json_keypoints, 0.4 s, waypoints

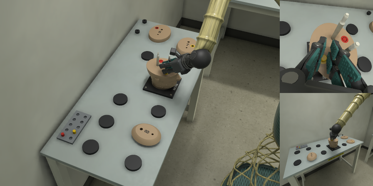R 701 -118 958, 68 -31 -67, -42 -91 0, 13. Base. Camera 483 945 1932, 21 -65 -73, -95 -31 0
{"arm": {"points": [620.0, -81.4, 1038.4, 707.8, -103.5, 958.0, 694.2, -133.3, 958.0]}, "base": [0.0, 0.0, 0.000]}

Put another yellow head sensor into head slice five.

{"arm": {"points": [620.2, -81.9, 1033.8, 705.4, -109.8, 953.4, 697.1, -128.0, 953.4]}}
